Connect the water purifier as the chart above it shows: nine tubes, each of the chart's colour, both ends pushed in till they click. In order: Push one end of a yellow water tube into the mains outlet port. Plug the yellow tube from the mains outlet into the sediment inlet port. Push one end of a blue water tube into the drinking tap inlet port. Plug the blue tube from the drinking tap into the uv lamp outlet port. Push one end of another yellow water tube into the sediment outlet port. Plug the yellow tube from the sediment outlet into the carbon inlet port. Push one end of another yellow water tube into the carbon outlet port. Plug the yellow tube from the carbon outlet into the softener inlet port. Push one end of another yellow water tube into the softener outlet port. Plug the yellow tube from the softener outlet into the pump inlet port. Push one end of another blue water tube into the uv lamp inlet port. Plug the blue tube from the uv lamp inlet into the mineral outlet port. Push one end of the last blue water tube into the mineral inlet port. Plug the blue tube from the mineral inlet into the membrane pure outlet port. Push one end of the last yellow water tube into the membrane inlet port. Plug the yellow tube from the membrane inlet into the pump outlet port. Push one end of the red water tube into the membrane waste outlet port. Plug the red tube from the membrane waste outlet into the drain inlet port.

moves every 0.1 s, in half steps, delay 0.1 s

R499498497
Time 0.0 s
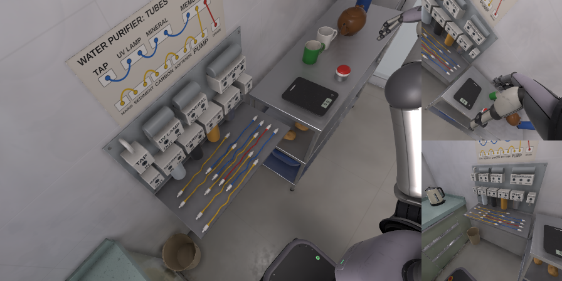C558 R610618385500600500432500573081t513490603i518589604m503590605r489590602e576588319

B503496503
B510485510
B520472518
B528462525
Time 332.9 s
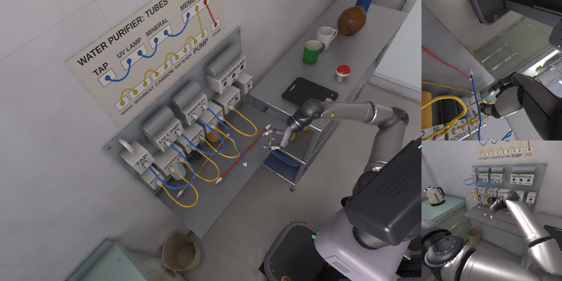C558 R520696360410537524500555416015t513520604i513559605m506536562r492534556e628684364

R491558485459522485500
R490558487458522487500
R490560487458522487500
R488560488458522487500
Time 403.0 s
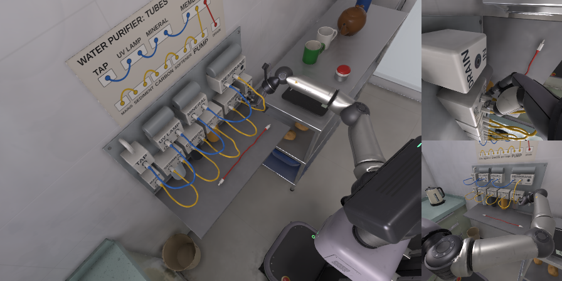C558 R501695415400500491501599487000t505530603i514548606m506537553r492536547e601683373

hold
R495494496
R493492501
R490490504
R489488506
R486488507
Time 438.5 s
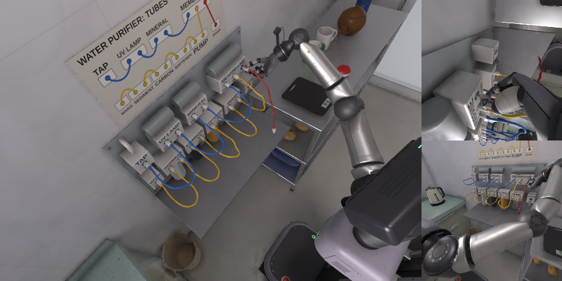C558 R510660422400498491499599489003t514528604i513549605m506538553r491536546e591670372

hold
hold
hold
hold
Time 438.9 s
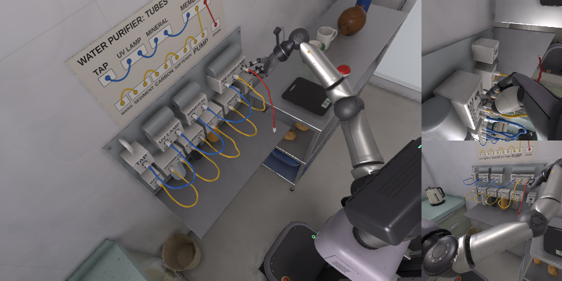C558 R510660422400498491499599489002t514529604i513549605m506538553r491536546e591670372

hold
hold
hold
hold
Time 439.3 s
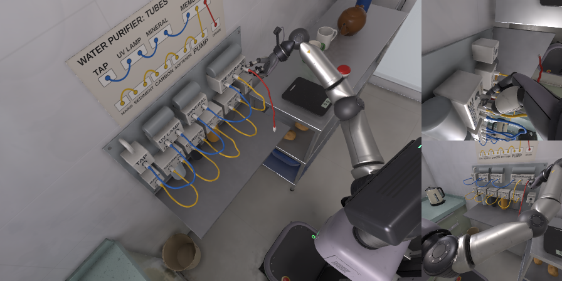C558 R510660422400498491499599489002t514529604i513549605m506538553r491536546e591670372

hold
hold
hold
R494500498
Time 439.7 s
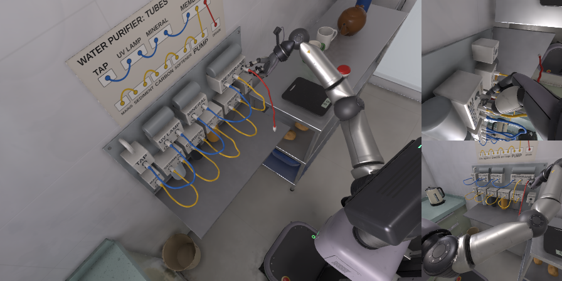C558 R510660422400498491499599489002t515529604i513549605m506538553r491536546e591670372

R492500499
R491500501
R490498502
R490498502
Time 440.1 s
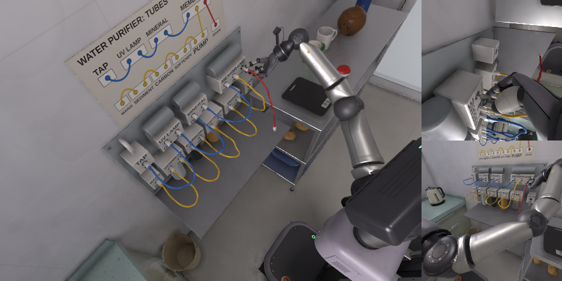C558 R510660422400498491499599489002t514529604i513549605m506538553r491536546e590670371

Rt502517494i504480491
hold
hold
hold
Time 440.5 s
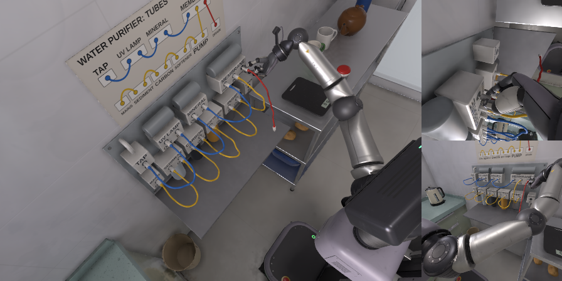C558 R510660422400498491499599489002t514529604i513549605m506538553r491536546e589670371

hold
hold
R494498500t504521491i505477488r500500501
R491496501t505530485i507468481
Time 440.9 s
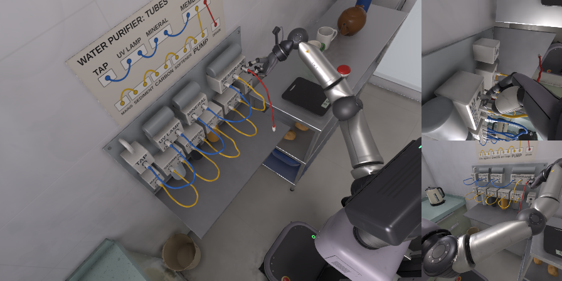C558 R510660422400498491499599489002t514529604i513549605m506538553r491536546e589670371

R488494504t505531483i508468479
R484494506t505532483i508467479
R481496509
R481496509
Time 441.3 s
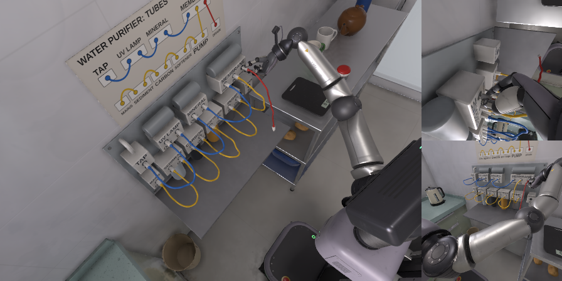C558 R509659423400498491500599488001t513530604i513549605m506538553r491536547e587669371

R479496509
R478496510
Rt505531483i507466480
R478492502t504526485i507470481
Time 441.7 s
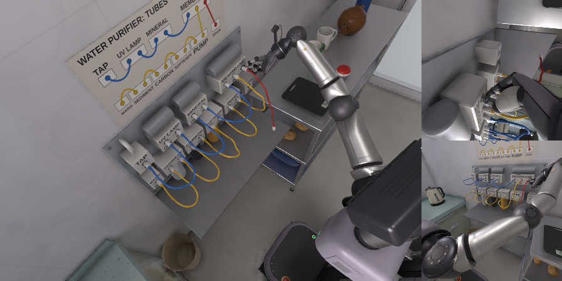C558 R509659425400498491500599488000t513535602i514547605m506538553r491536547e584667370

hold
hold
R488494488
R494498482
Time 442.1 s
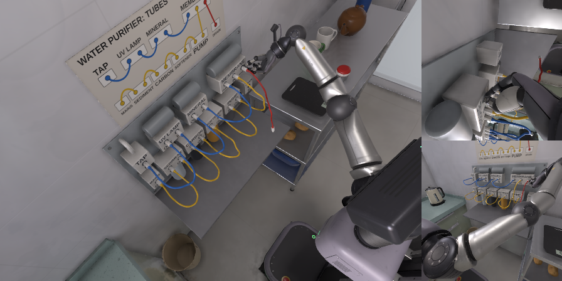C558 R508659425400499491500599488000t512536602i513548605m506538553r491536547e583666370

R498498480
R498498478
hold
hold
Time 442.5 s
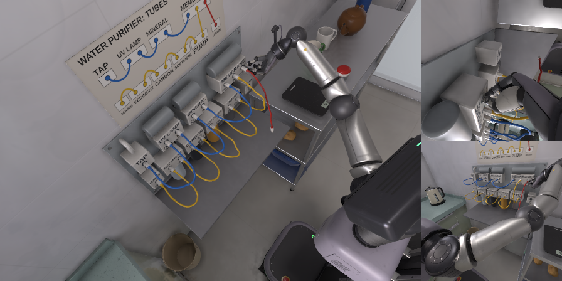C558 R509660425400498492499599488000t514534603i514546605m506538553r491536547e587669371

hold
hold
R496494483
hold
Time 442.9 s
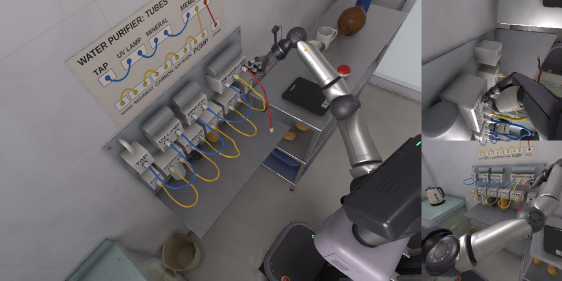C558 R509660425400498492499599488000t514534603i514545604m506538553r491536547e588669371

hold
R496494483
hold
Rt503527485
R497496492t502519490i504480488m500500502r500499501
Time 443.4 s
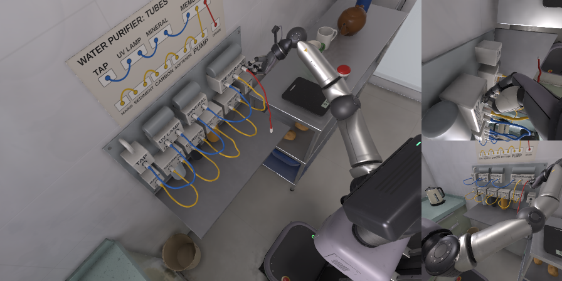C558 R509660424400498492499599488000t514534603i514545604m506538553r491536547e588669371

R499498497t499502499i500497498m500498504r500499504
R498498499t498488502i498511501m500499505r500497506
Rt498486502i498513501r500498506
Rt498485502i498514502m500500503r500499505
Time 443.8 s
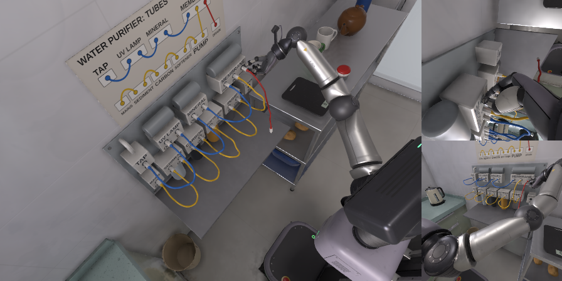C558 R509660424400498491499599489006t513526604i513553605m506537558r492533553e586668371

Rt499493500i499507500
Rt500499500i500501500m500500502
Rm500500502
hold
Ri500499500m500500502
R502498494
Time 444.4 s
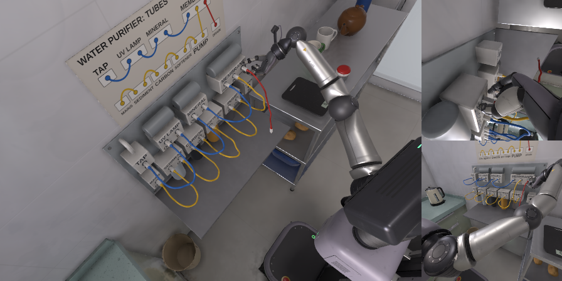C558 R509660425400498491499599489014t512521605i512558605m506536561r492534556e585668371

R504498486
R504498480499498497500
R505498478
R501496481
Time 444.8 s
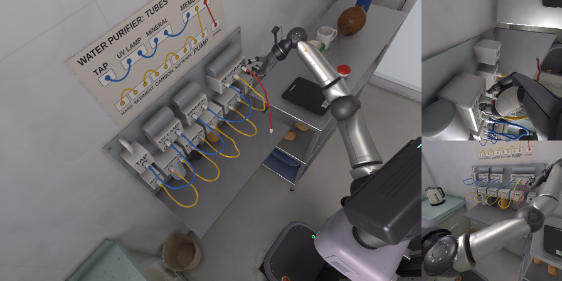C558 R509660423400499490500599488014t512521605i512558605m506536562r492534556e588669371

hold
hold
R500498496
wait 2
Rt500505500i500496500
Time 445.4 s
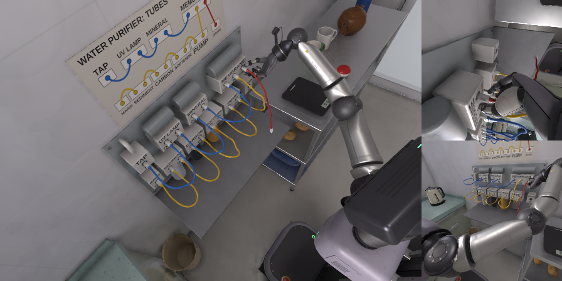C558 R509660422401499490500599488014t512521605i512558605m506536562r492534556e589670371

Ri500495500
Rt500505500i500495500
Rt500505500i500495500
Rt500505500i500495500
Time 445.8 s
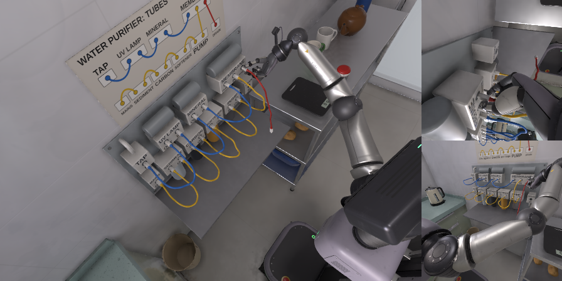C558 R509660422401499490500599488006t512526605i513553605m506536562r492534556e589670371

Rt500500499i501495500
Rt500502499i500498499
Rt501508498i501494498r500500499
Rt502514496i502489496m500500498r500500497
Rt502516495i503486495m500500497
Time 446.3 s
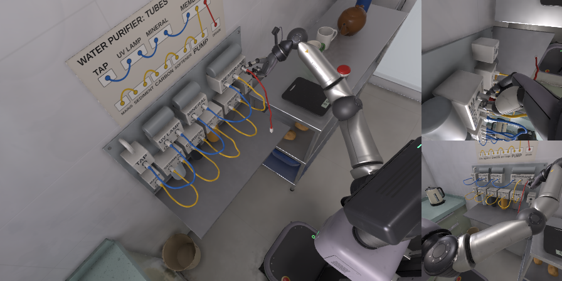C558 R509660421401499490500599488003t513528604i513550605m506536562r492534555e589670371

Ri502486495
Rm500500497r500500498
Rm500500497r500500498
Rr500500498
Rm500500497r500500498
hold
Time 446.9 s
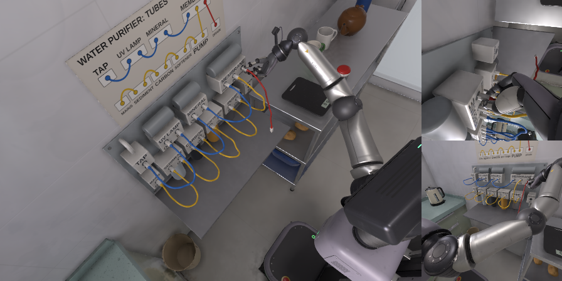C558 R509660422401499490500599488003t512528604i513550605m506537556r492534550e589670371

Rm500500498r500501498
hold
R500496500m500501498r500501498
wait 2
R498496499
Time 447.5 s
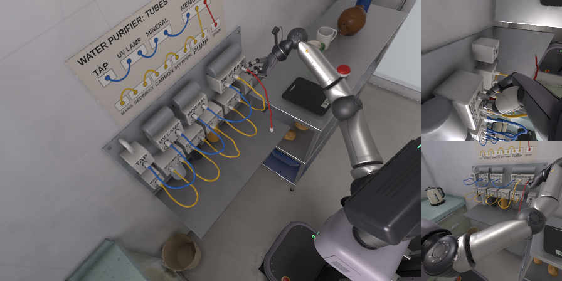C558 R509660422401499490501599488003t512529604i513550605m506538553r492535548e589669371

Rr500501499
hold
hold
hold
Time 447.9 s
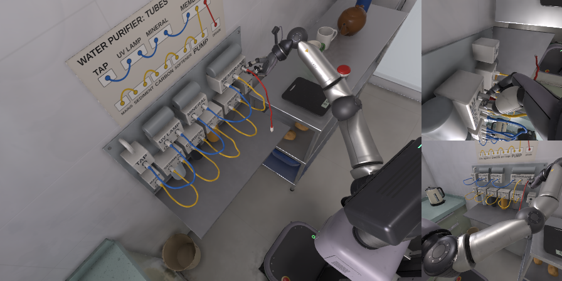C558 R509660422401499490501599488003t512529604i513550605m506538553r491536547e588669371

hold
R498496499t503517494i503482493
R495496502t505527487i506472485r500500501
R491496507t505532483i507467480
R487496510t506533482i508466479
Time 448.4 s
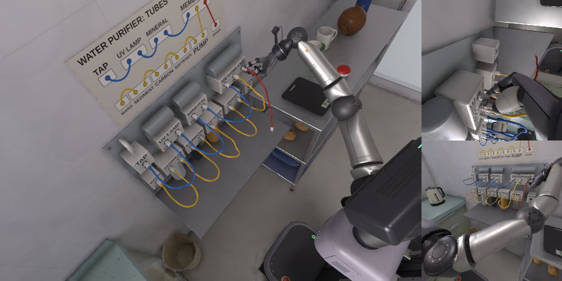C558 R509659422401499490501599488001t512530604i513550605m506538553r491536547e587669371

R486496512t506532483
R486496512t506532482r500500499
R486496512
R486496514
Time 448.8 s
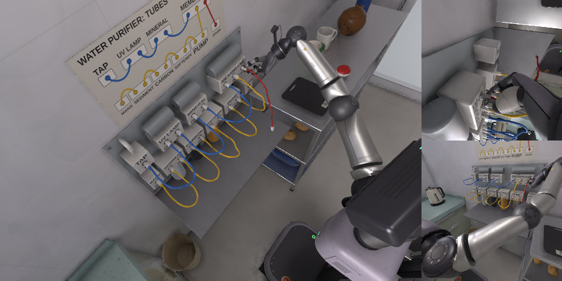C558 R509659423401500489501599488000t510532603i513551606m506538553r491536547e584667370

R486496514
R485496511
hold
R487496505
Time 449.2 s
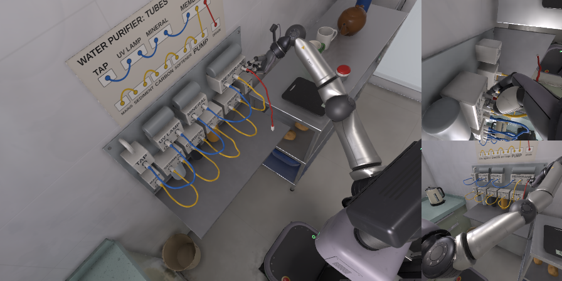C558 R508659424401500489501599488000t507534602i513553606m506538553r491536547e580664369

R492500499
R498502490
R501504487
R503502488
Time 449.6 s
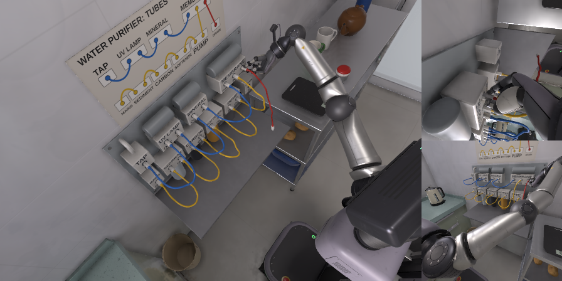C558 R508659424401500490501599488000t507533602i513553606m506538553r491536547e584667370

R502502490
hold
R501498492500500500500
hold
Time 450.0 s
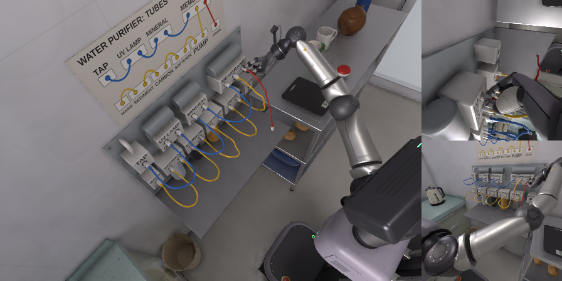C558 R508659423400499490500599488000t509532603i513551606m506538553r491536547e587668371

hold
hold
hold
hold
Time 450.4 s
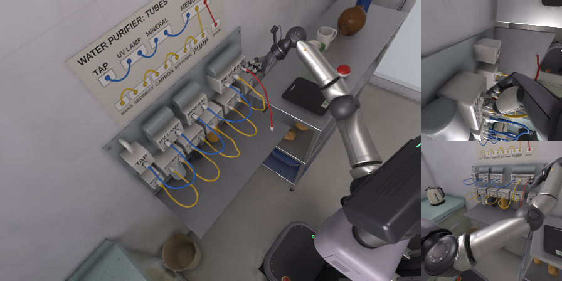C558 R508659423400499491500599488000t509532603i513551606m506538553r491536547e587668371

R500498496t507528487i506469484
R499498497t503512496i502486495
Rt500499500i500501500
R505498498t501499500i500502500
R532498501t501498500i500503500
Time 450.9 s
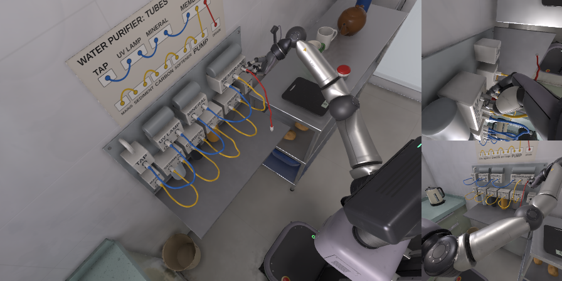C558 R508659423400499490500599488003t508530603i513552606m506538553r491536547e586668371

R567498506t501497500i500503500
R602502506497502501500t502491500i500507499m500499503r500499503e577526508
R623508497494504500500t502491501i499505500m500499506r500498505e598536504
R627520482484510496500t502494501i499503500m500499506r500498507
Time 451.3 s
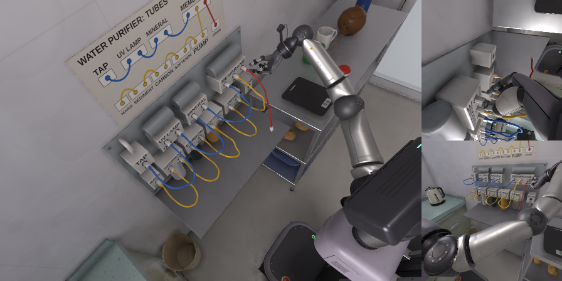C558 R519660424400499491500599487011t510524604i513558605m506537555r492535548e597671372

R622532467474516494500t502497501m499500505
R604544454467522491500m499500504r500500504
R582552450463524491500m500500502
R565556447459526489500m500500502
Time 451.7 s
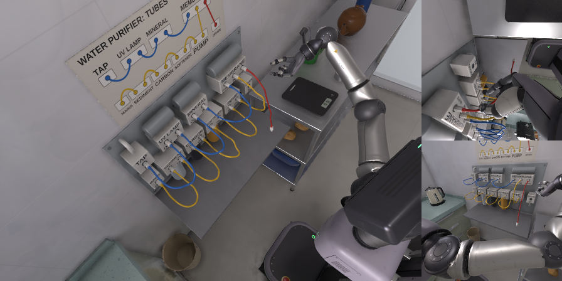C558 R538665420400502500502597474016t512519605i513559606m505536561r492534555e617678369

R556558450459526489500
R555558451457526489500
R555558451459526489500
R552558453457526489500
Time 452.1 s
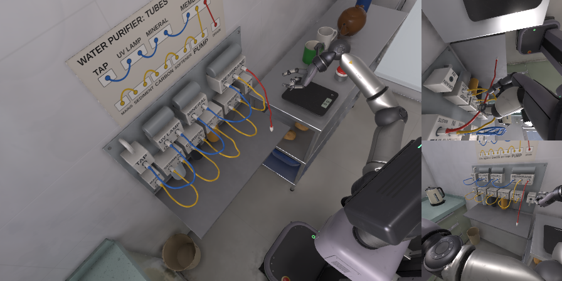C558 R548675413401509514501588452016t512519605i513559606m505536562r492534555e631681362

R547556455459526489500
R537556457459526489500
R529556462459526489500
R516556468459526489500
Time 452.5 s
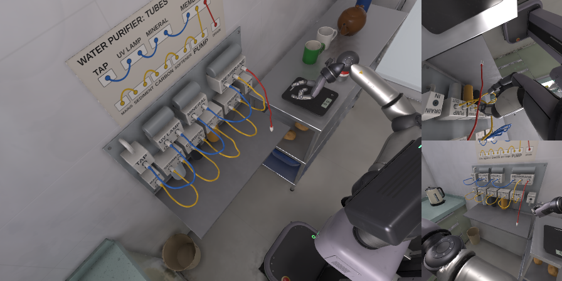C558 R556685406405520526497574433016t512519605i513559606m505536562r492534555e641682355

R504554474459526489500
R496554479459528489500
R491554481459528489500
R485554483459528489500
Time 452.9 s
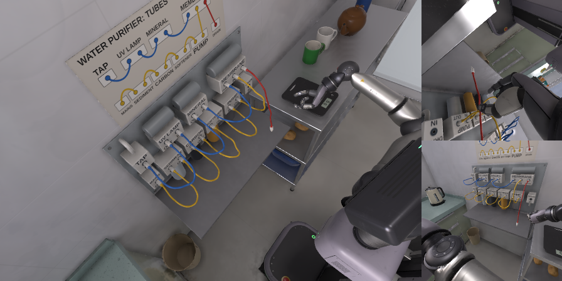C558 R557694403412532534490558419016t512519605i513559606m505536562r492534555e644682352

R485554483457526489500
R485554485459526489500e497496501
R485554485459526489500e497494501
R485554483459528489500
